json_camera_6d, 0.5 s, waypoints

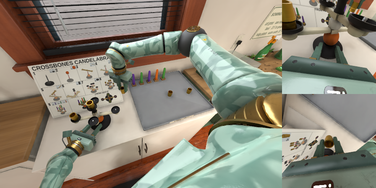R -104 -30 593, -1 67 74, 90 32 -29, 29. L -244 168 557, 27 -48 84, 96 21 -19, 41. Base. Head -37 48. Camera 552, 0 -67 -74
{"right": {"position": [-0.104, -0.030, 0.593], "rotation": [0.433, -0.666, 0.607, 0.902, 0.323, -0.287], "gripper": 0.029}, "left": {"position": [-0.244, 0.168, 0.557], "rotation": [0.085, -0.854, -0.514, 0.958, 0.211, -0.193], "gripper": 0.041}, "base": [0.000, 0.000, 0.000], "head": [-0.639, 0.833]}

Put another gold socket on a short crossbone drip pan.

{"right": {"position": [-0.207, -0.023, 0.544], "rotation": [-0.303, -0.703, 0.643, 0.953, -0.213, 0.216], "gripper": 0.023}, "left": {"position": [-0.244, 0.174, 0.563], "rotation": [0.092, -0.865, -0.494, 0.958, 0.212, -0.193], "gripper": 0.040}, "base": [0.000, 0.000, 0.000], "head": [-0.638, 0.834]}
